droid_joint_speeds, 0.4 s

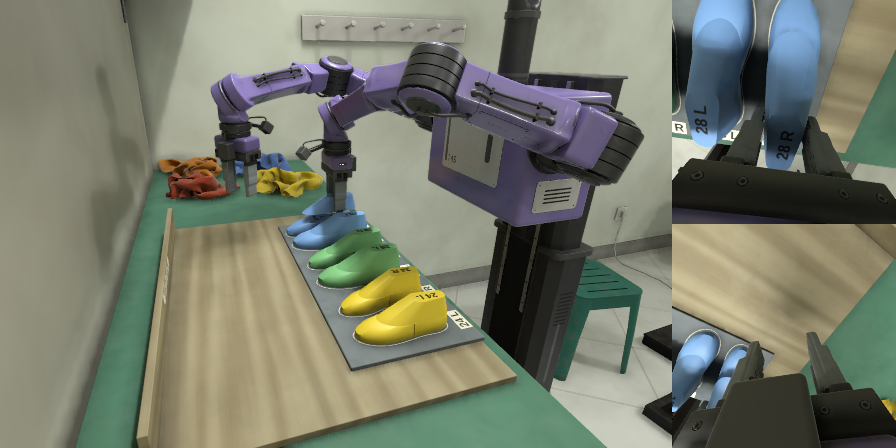R joints 111 32 66 74 -38 -101 27, 600 -202 957, 0 0 -100, 66 -75 0, 52. L joints 114 -15 71 79 -37 -84 -70, 374 -176 909, 0 0 -100, 0 -100 0, 44. Torso joints 695. Base. Camera 676 737 1249, -29 -88 -38, -95 31 1

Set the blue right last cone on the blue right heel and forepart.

[0.00, 0.00, 0.00, 0.00, 0.00, 0.00, 0.00, 0.45, -0.05, -0.02, -0.06, 0.00, -0.06, 0.08, -0.02, 0.64, 0.000, 0.000, 0.000, 0.000]
